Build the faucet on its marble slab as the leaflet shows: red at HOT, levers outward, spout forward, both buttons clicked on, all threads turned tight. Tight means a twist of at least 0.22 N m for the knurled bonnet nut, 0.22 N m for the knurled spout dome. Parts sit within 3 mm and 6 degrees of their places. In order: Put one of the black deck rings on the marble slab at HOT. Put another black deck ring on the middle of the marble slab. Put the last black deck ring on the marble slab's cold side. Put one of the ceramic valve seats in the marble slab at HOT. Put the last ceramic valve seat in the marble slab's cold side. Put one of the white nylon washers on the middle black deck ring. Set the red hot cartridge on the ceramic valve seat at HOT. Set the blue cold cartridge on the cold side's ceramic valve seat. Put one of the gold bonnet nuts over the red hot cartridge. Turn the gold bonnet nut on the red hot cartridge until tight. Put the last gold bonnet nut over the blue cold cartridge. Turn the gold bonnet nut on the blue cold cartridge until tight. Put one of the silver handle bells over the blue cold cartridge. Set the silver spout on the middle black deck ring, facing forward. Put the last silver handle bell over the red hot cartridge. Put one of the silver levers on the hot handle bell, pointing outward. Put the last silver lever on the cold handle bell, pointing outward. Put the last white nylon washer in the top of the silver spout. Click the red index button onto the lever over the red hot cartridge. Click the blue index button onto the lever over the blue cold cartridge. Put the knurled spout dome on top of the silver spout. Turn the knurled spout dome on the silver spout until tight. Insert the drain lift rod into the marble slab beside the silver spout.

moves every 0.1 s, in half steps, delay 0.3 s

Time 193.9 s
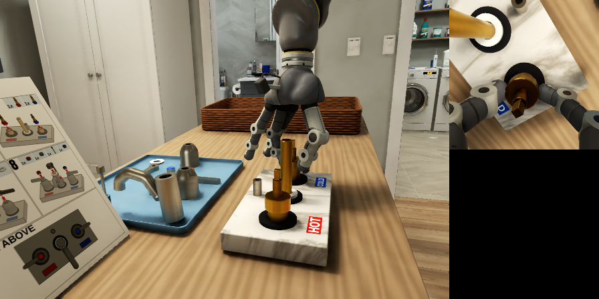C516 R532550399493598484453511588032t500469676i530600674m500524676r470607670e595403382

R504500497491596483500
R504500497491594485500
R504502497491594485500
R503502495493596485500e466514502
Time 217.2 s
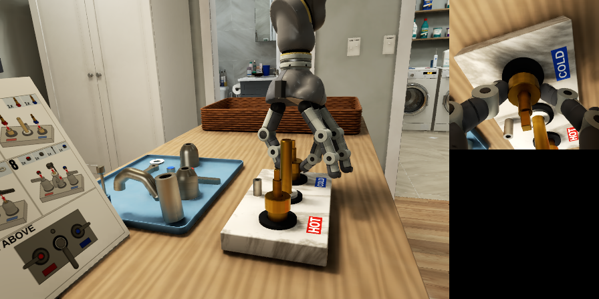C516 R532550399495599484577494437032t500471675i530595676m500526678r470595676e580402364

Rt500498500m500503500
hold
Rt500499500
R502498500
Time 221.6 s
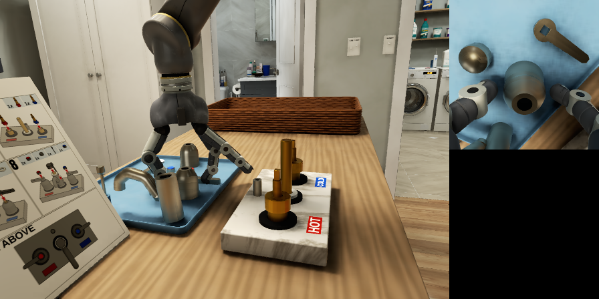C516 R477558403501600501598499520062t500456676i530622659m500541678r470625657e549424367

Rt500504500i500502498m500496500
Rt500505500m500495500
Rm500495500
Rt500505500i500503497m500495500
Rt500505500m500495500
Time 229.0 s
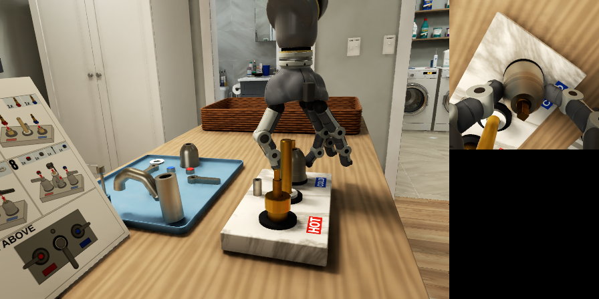C516 R532549398500600501598500520044t500465675i530600675m500532678r470597676e583399360

Rt500499500m500501500r500501499
Rt500498500m500502500
Rt500497500m500503500
Rt500496500
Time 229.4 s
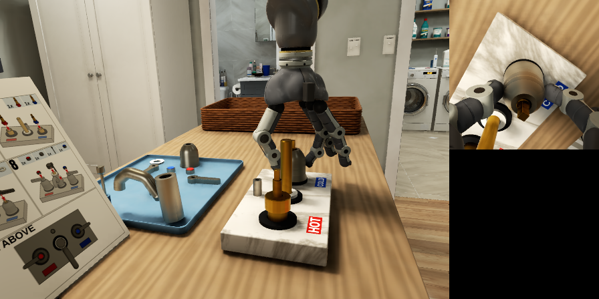C516 R532549398500600501598500520046t500464675i530600675m500533678r470595676e583399360

Rt500497500m500502500
Ri500512493m500502500r500513494
R502500500i500518488r500517491
R502488500i500516488r500516490
R502474500i500513490m500501500r500515488
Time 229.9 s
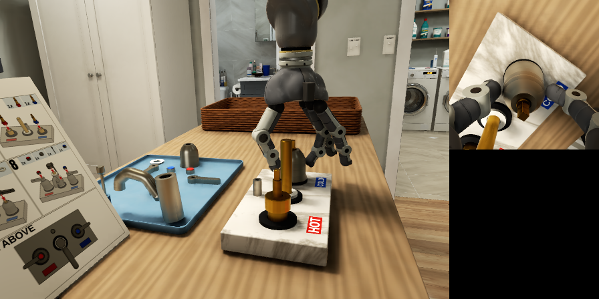C516 R532549398500600501598500520053t500460675i530600675m500537678r470597675e583399360

R504460497i500509493r500512490
R504450497i500506495r500509493
R502442500
R502442500
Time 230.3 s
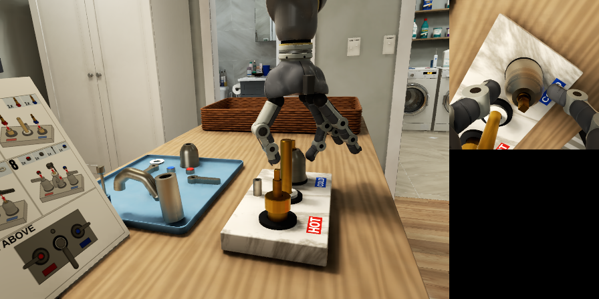C516 R532545398500600501598500520055t500460675i530621661m500538678r470618662e586398359

R502464500i500503497
hold
hold
hold
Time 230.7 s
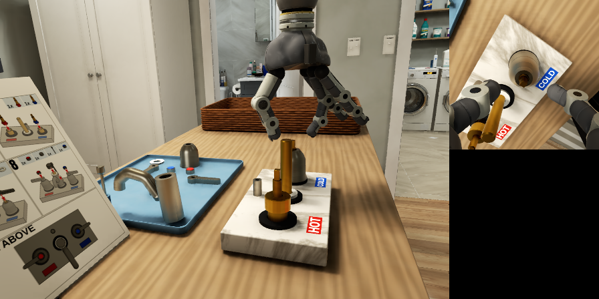C516 R532532398499600502598501520055t500460675i530622660m500538678r470625657e595395354

hold
hold
R481492493500490500500t500508500i500503497m500491500
R455482486500476500500t500502500i500502498m500496499
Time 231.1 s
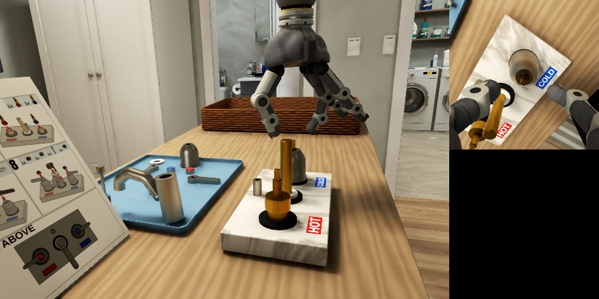C516 R532532398500600501598500520055t500460675i530622659m500538678r470624657e595394354

R429486480500464500500t500508499i500500499m500487497r500497502
R412496475500454500500t500504500i500503497m500495500r500500499
R400504473500446500500r500501499e414536533
R391508470500444500500t500503501
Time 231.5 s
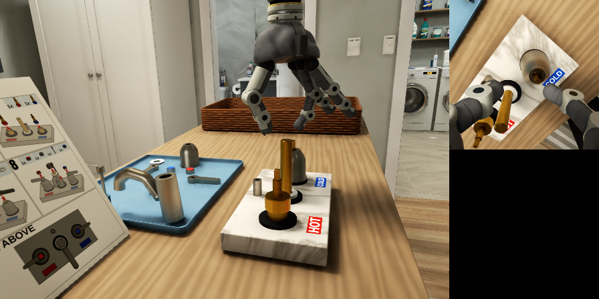C516 R523529396499600501593500536044t500464675i530620661m500531677r470623658e592395354

R389514469498442502500t500504500i500504496m500494499r500500501
R389518469498442502500t500511497i500500499m500483494r500493506
R393520470500444502500t500502500i500504496m500497500r500499500
R397520469500446502500t500499501i500508493m500506502r500503497
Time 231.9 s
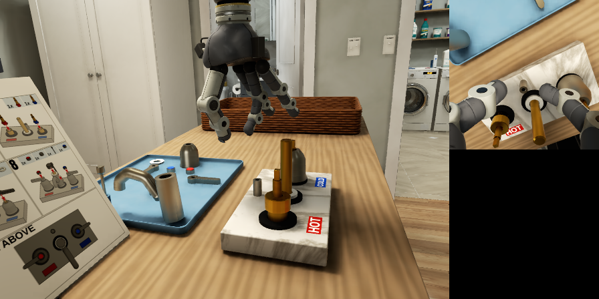C516 R501530390500600501573499568037t500468676i530620661m500528678r470625657e581400358

R408518474500452502500r500507494
R423516479500460502500i500505496
R442514484500468502500i500501499
R459510487500476502500
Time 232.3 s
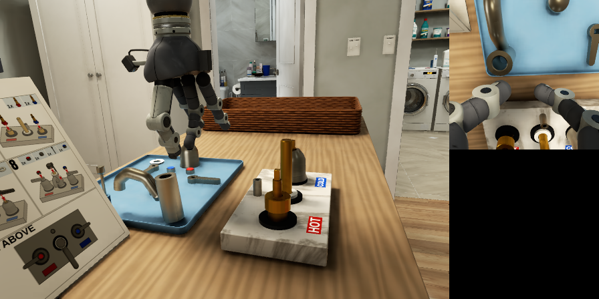C516 R475535383500600500534500594031t500471676i530623658m500525678r470621660e561412362

R478504492500488502500
hold
hold
hold
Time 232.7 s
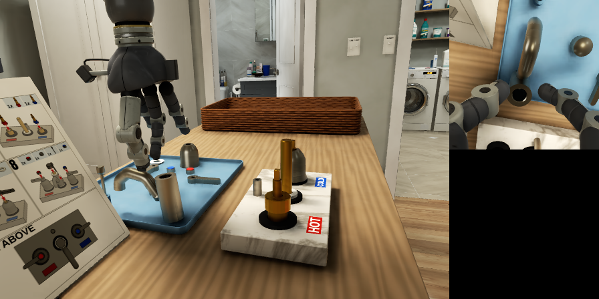C516 R465537380500600500516500599033t500471676i530624657m500527678r470625657e554418363

hold
hold
R502514500500498500500
R502528502
R502538502
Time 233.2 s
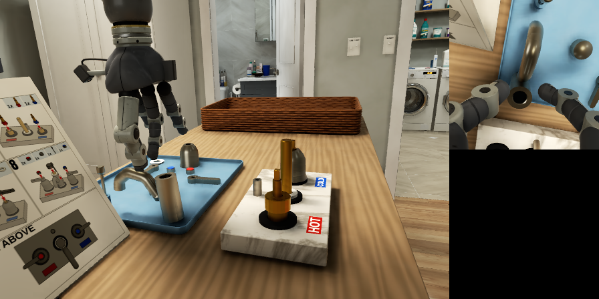C516 R464537381500600500516500599033t500471676i530624657m500527678r470625657e554418363

R502538500
R504534497
R504532497
R502524500
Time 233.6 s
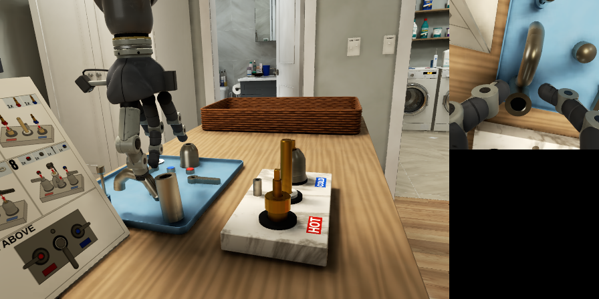C516 R464542381500600500515500599033t500471676i530624657m500527678r470625657e552421364

R502518500
R504510497
hold
hold
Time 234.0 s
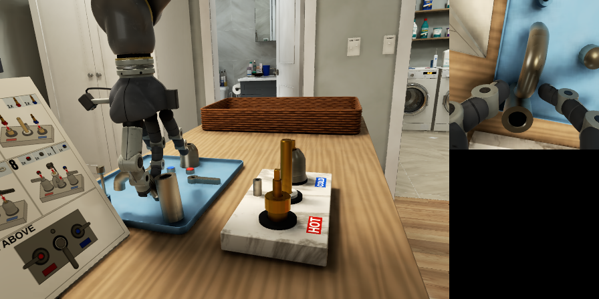C516 R464549381500600500515500599033t500471676i530624657m500527678r470625657e549423365

hold
Rt500504500m500496500
Rt500505500m500495500
Rt500505500
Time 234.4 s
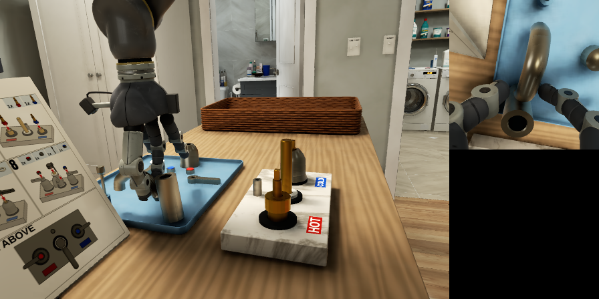C516 R464550381500600500515500599033t500471676i530624657m500527678r470625657e549424365

Rt500505500m500495500
Rt500505500m500495500
Rt500505500m500495500
Rt500502500m500495500
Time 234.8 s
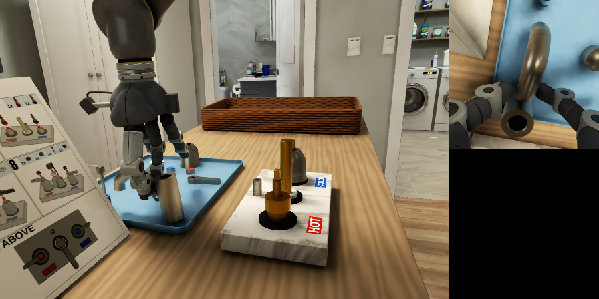C516 R464550381500600500515500599023t500476676i530624657m500522678r470625657e549424365

Rt500506497i500498501m500490496r500498501
Rt500514494i500495504m500479490r500495504
Rt500520491i500493506m500471485r500493506
Ri500492506m500472487r500492506
R502498500i500492506m500472487r500492506
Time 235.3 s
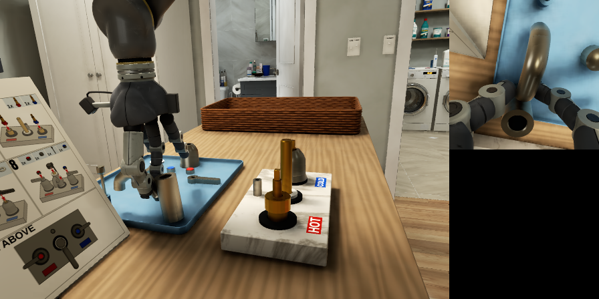C516 R464550381500600500515500599016t500479676i530623659m500518678r470623658e549424365

R502496500t500519492i500492506r500492506
R502490500i500492505r500492505e485522517
R502484500i500492505r500492505e487520517
R504480501i500492505r500492505e487518508
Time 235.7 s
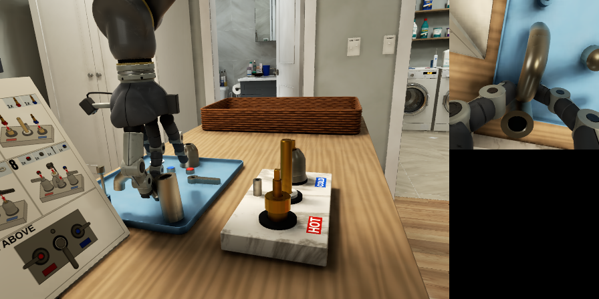C516 R464551381500600500515500599015t500480675i530614665m500517677r470615665e549424365

R504476497i500492505r500492505e489516504
R504468497i500492504r500492504e489514504
R502462498e490512504
R502458500r500496502e490510504
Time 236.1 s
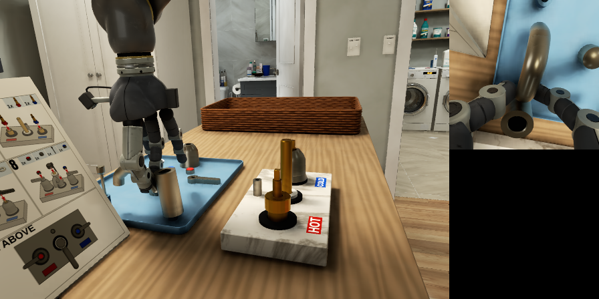C516 R464548381500600500515500599015t500480675i530605671m500517677r470606671e550423366

R504460499i500497501r500496501e489512504
R504474499e485518505
Re477524508
hold
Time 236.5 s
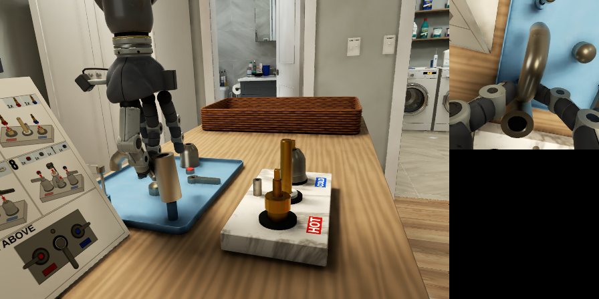C516 R464540381500600500515500599015t500480675i530597675m500517677r470598675e553420365

hold
hold
hold
R514494498500484500500
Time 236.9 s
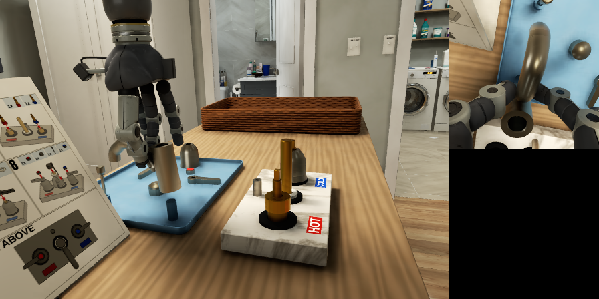C516 R464537381500600500515500599015t500480675i530595676m500517677r470594676e554418364

R528488497500468502500
R538482497500456502500
R546478496498446502500
R552476495498436502500
R556474494498430502500
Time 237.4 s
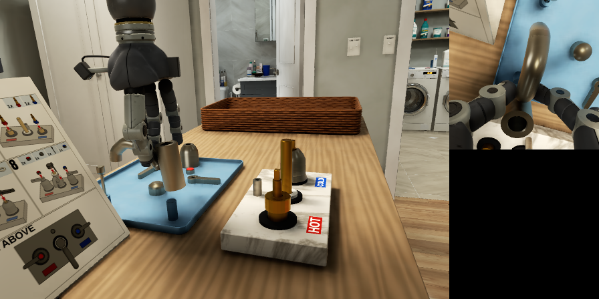C516 R467536381499600500503500600015t500480675i530595676m500517677r470594676e557416365

R558474496498428502500
R558474496498428500500
R558472496498428500500
R558472494498426500500
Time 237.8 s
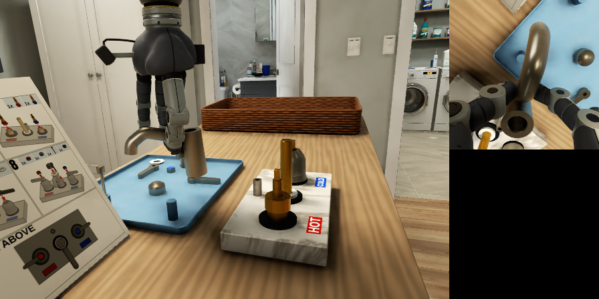C516 R477531380497600499456500590015t500480675i530595676m500517677r470594676e567409367

R558474494498426500500
R558474496498428500500
R558472496498428498500
R558472496496426499500
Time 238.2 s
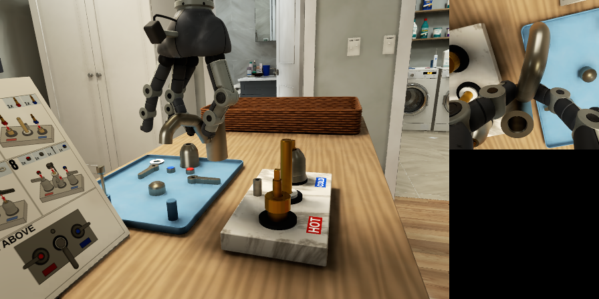C516 R491524379497600496411499545015t500480675i530595676m500517677r470594676e582401367

R558474494496426499500
R558474496498426498500
R558474494498428498500
R558476494497428496500e512500510
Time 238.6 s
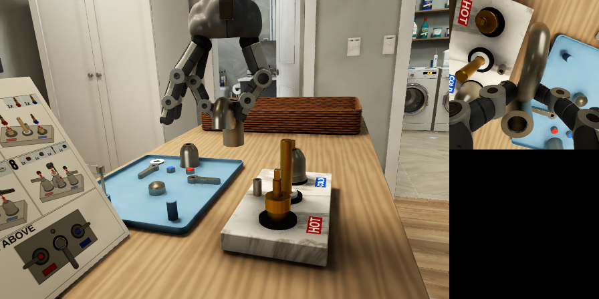C516 R502519378499600494400499496015t500480675i530595676m500517677r470594676e591398365

R558478496497426496500
R556482496497426496500
R555490492497430496500
R552494493497436496500
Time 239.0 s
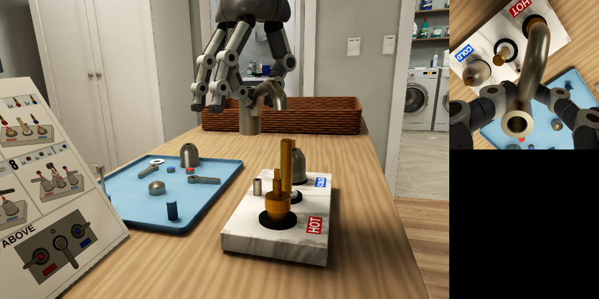C516 R515514377504600493418499443015t500480675i530595676m500517677r470594676e600394360

R544498496500444498500
R538502495500454498500
R532506494500466498500
R522508496500476498500
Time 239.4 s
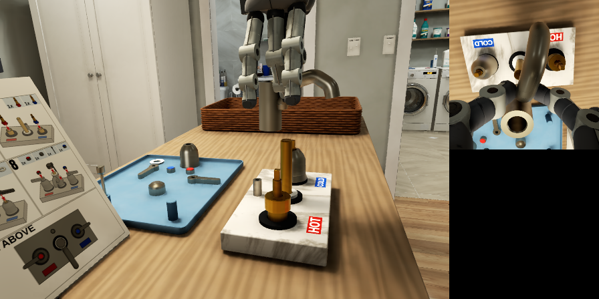C516 R526512376509599495460499409015t500480675i530595676m500517677r470594676e606392351

R514504498500488498500
hold
hold
hold
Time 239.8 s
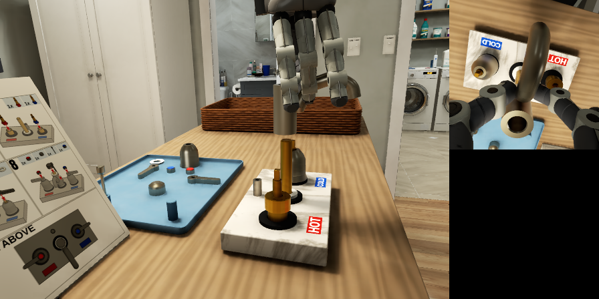C516 R532513376511599498487499401015t500480675i530595676m500517677r470594676e608392346

hold
R504504499
R504510499
R506510499
R504506499
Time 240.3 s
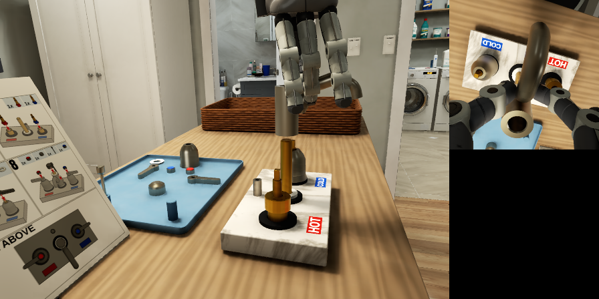C516 R533514376511599498488499401015t500480675i530595676m500517677r470594676e608392347

R504502497
R504502497
R506502497
R506502499
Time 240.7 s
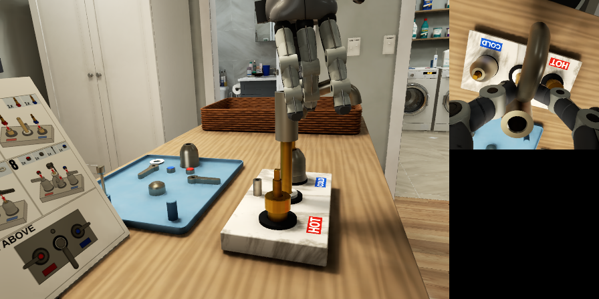C516 R533516376511599498488499401015t500480675i530595676m500517677r470594676e607392349

R506504499
R504506499
R504508497
R504510497
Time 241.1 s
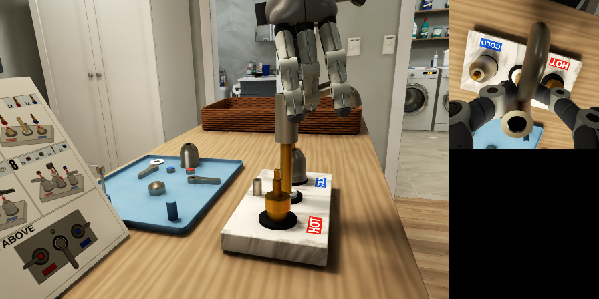C516 R533517376511599498488499401015t500480675i530595676m500517677r470594676e607392349

R506516499
R506522499
R504528499
R504532497
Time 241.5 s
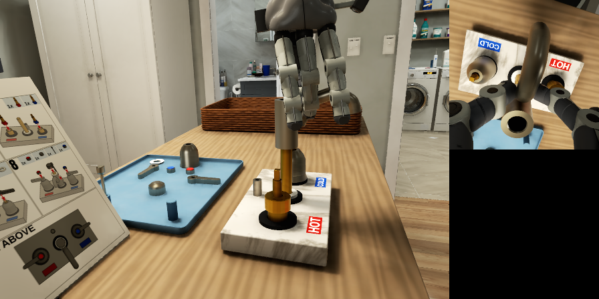C516 R533520376512599498488499401015t500480675i530595676m500517677r470594676e605392352

R504538497
R504542499
R504540499498500502500
R504536497
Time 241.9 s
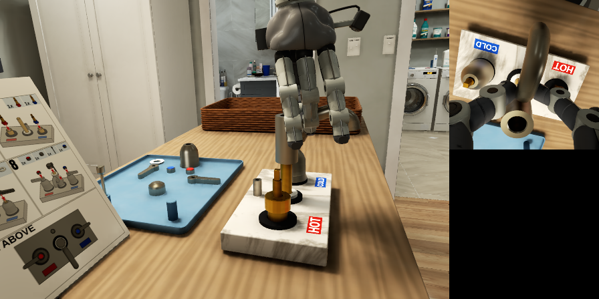C516 R533527376512599498488499401014t500480675i530595676m500517677r470594676e603393357

R504530497
R504524499
R504518499e471522546
R502512498
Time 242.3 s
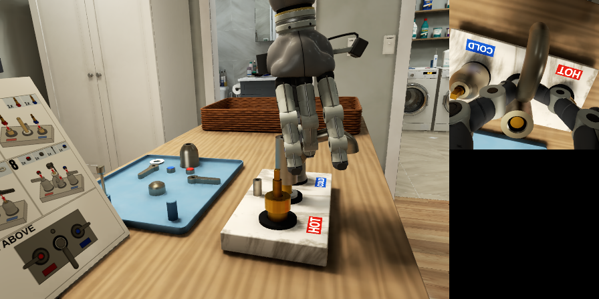C516 R533536376511599497488498401014t500480675i530595676m500517677r470594676e598396364

hold
R504500497
hold
hold
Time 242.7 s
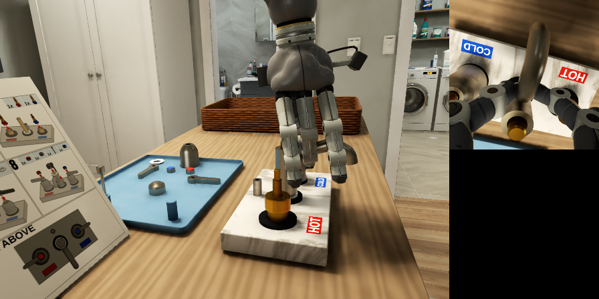C516 R533540376511599497488498401014t500480675i530595676m500517677r470594676e596398369

Rt500515494m500479491
Rt500505498m500492497
R502500500t500499500m500501500
Rt500498500m500502500
Rt500497500m500503500
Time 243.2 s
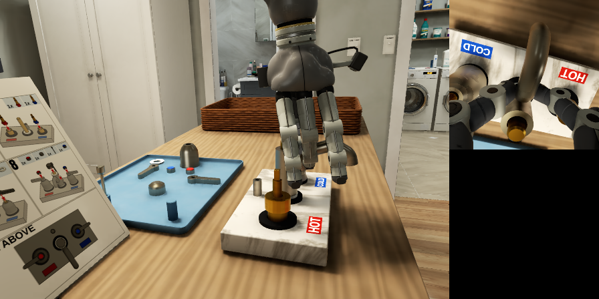C516 R533540376511599497488498401015t500479675i530595676m500518677r470594676e596398369

Rt500497500
Rt500497500i500504498m500502500r500504498
Ri500513493m500502500r500513494
R504498497i500517491m500502500r500520489
R504488497i500516490m500502500r500521487
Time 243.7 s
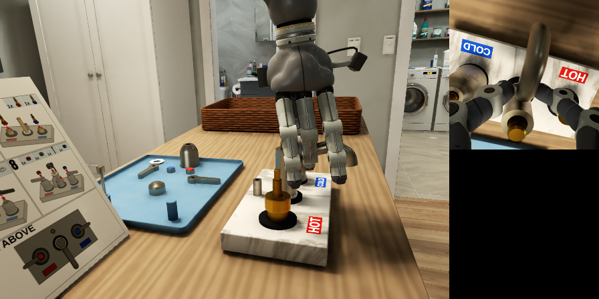C516 R533540376511599497488498401023t500475675i530595676m500522678r470595676e596398369

R504478499t500499500i500515490r500516489
R504466499i500512490r500510492
R502458498i500509493r500506495
R504450497
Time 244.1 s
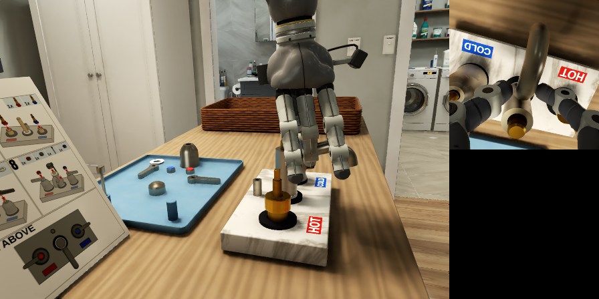C516 R533538376511599497488498401026t500474675i530613666m500524678r470616664e596397368

R504450497i500505496
R504468497i500502498r500501499
R504490499
Ri500502498
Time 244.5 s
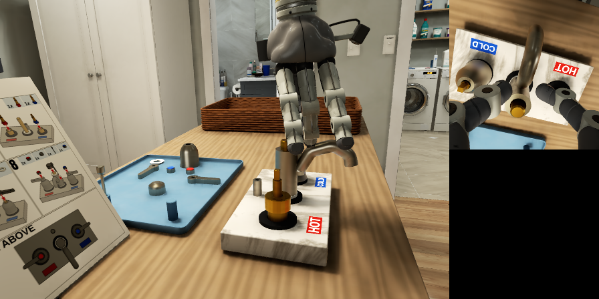C516 R533527376511599497488499401027t500474676i530624658m500524678r470624657e603394358

R504500499
hold
hold
hold
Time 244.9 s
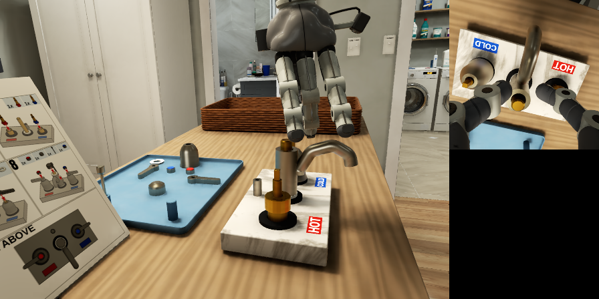C516 R533526376511599497488498401027t500474676i530622659m500524678r470624657e603393357

R506498499
hold
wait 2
R487492519t500495500m500505500
R471486542500498502500t500487500m500513500
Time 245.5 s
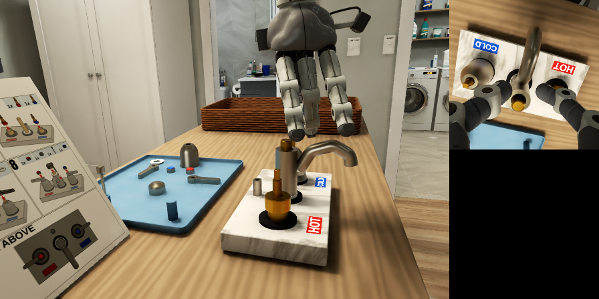C516 R533526376511599497488498401027t500474676i530623659m500524678r470624657e603393357

R456490561501498504500t500484500m500516500
R446496573t500487500
R438504584501498504500
R433512591503498504500
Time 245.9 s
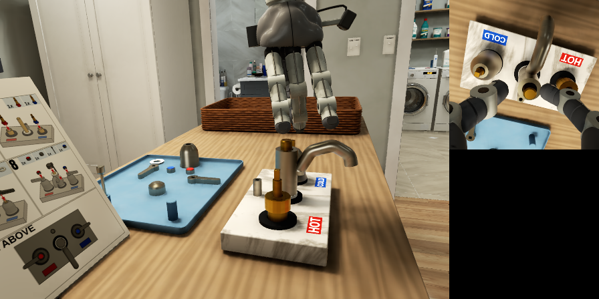C516 R526524384510599497489498401048t500464676i530623659m500535678r470624657e601395364

R431518593503498506500
R431524591
R430530589503498506500
R430534589503498506500
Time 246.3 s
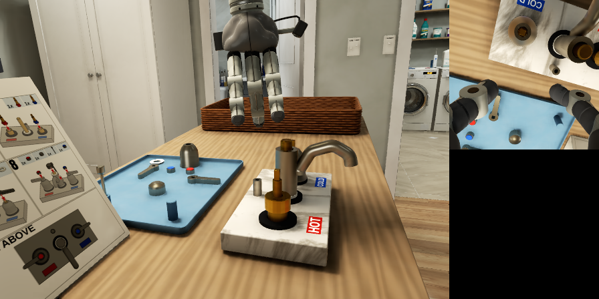C516 R511526404508600498490499400061t500457676i530623659m500541678r470625657e591404381

R432534589503498506500
R432534589503498508500
R432534589503498508500
R436532584503498506500
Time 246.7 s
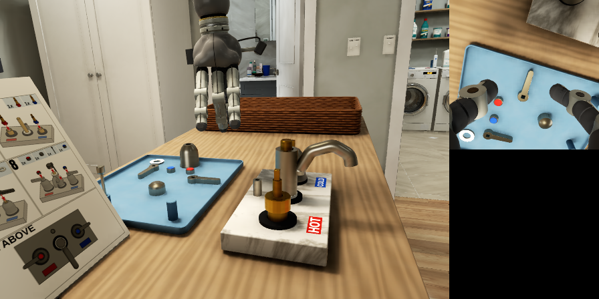C516 R497532422506600498491499400061t500457676i530623659m500541678r470625657e582414393

R444532573503498506500
R454530559
R467526544503498506500
R477524528
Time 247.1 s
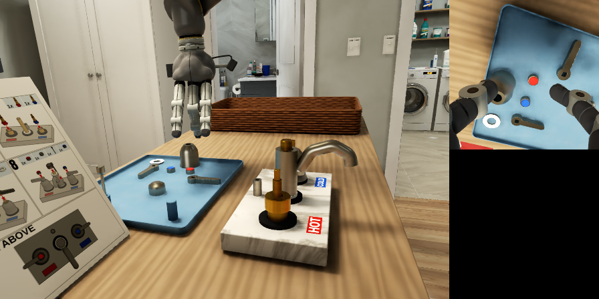C516 R482540442503600499492499400061t500457676i530623659m500541678r470625657e570431403

R490514512
hold
hold
hold
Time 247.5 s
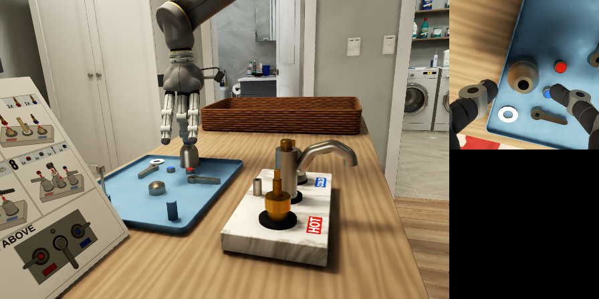C516 R475546452501600499493500400061t500457676i530623659m500541678r470625657e562443407

hold
hold
R502500498
hold
hold
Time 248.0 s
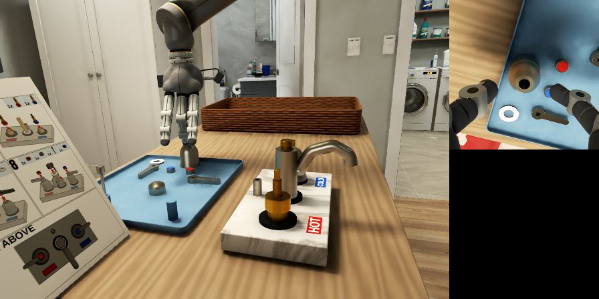C516 R474546452501600500494500400061t500457676i530623659m500541678r470625657e562444407

R504500497
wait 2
R504514497
R504526497
R504534497e476556512
